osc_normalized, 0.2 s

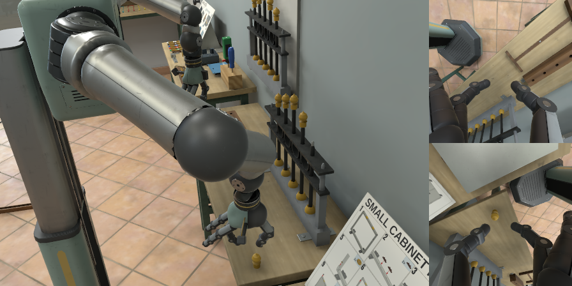R 361 -241 905, 3 20 -98, -94 33 4, 36, tips 0 -28 145, 23 102 129, 0 26 147, -23 103 129. L 352 387 1024, 1 -1 -100, 71 71 0, 37, tips 0 28 145, 23 -103 129, 0 -26 147, -23 -102 129. Base. Camera 178 -1009 1618, 14 87 -48, 98 -20 -8

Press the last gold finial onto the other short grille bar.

[0.079, 0.104, -0.177, -0.160, 0.046, -0.156, 0.42, 0.000, 0.000, 0.000, 0.000, 0.000, 0.000, 0.000, 0.000, 0.000, 0.000, 0.000, 0.000, -0.107, 0.257, -0.077, 0.000, 0.000, 0.000, 0.42, 0.000, 0.000, 0.000, 0.000, 0.000, 0.000, 0.000, 0.000, 0.000, 0.000, 0.000, 0.000, 0.000, 0.000, 0.000]
